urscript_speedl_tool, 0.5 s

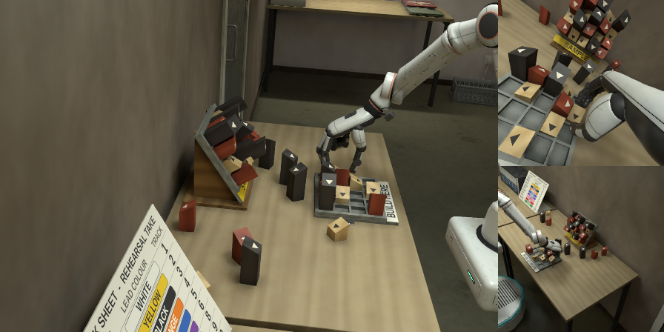R 333 747 1573, 2 100 -6, -99 3 16, 50, tips 20 29 177, 34 100 179, 9 100 177, -14 59 82, -31 58 74. Base. Camera 814, 3 44 90, 100 -6 0

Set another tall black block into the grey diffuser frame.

speedl(in_tool([-0.033, 0.143, -0.142, -0.02, -0.03, 0.15]), a=5)
rq_move(133)
set_thumb([0.000, -0.004, -0.002])
set_index([0.000, 0.005, 0.000])
set_middle([0.000, 0.004, 0.000])
set_ring([0.000, -0.004, 0.018])
set_little([-0.001, 0.000, 0.009])
set_base([0.000, 0.000, 0.000])
